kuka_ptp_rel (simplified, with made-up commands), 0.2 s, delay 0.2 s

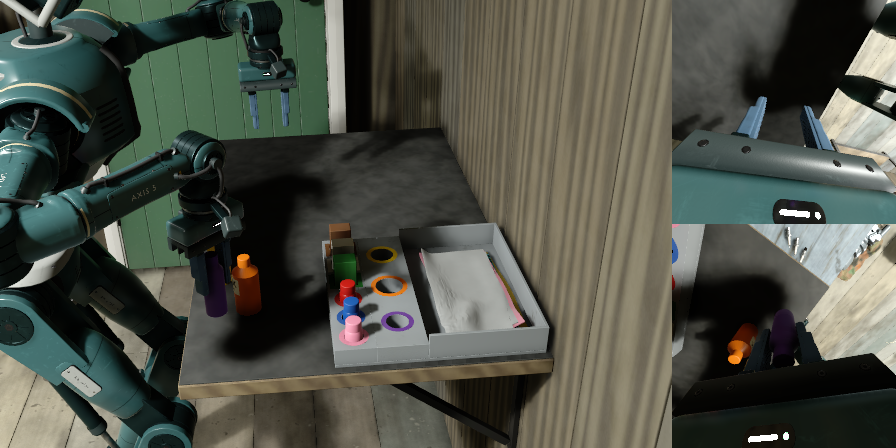R joints 74 91 -70 133 93 -93 -91, 300 -355 948, -1 0 -100, -73 -68 1, 33. L joints 91 38 -77 111 -84 102 -14, 407 128 1005, 0 0 -100, -100 -4 0, 49. Torso joints 362. Base. Camera 405 -1355 1608, 7 86 -50, 99 -10 -3

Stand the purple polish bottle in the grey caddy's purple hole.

R: PTP_REL {A1 2.34, A2 -4.74, A3 -2.70, A4 -5.99, A5 -1.56, A6 -0.58, A7 -1.45}
R: GRIP(28.9)
L: PTP_REL {A1 -0.83, A2 0.04, A3 0.24, A4 0.21, A5 -0.69, A6 -0.03, A7 0.02}
SET_torso({t1 4.0})
